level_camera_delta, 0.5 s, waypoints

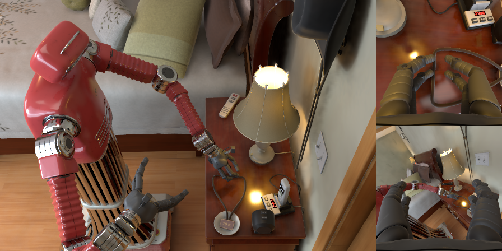R -144 945 593, 48 19 85, 76 40 -52, 126, tips 18 -74 147, 18 74 147, -18 74 147, -18 -74 147. L 98 1470 945, 55 81 -21, -10 -19 -98, 18, tips 18 18 146, 18 -16 147, -18 -20 147, -18 20 146. Camera 2263, -6 76 64, 100 7 0

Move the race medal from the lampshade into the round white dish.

R500500500 L462434515500500500543t500522500i500476500m500481500r500520500
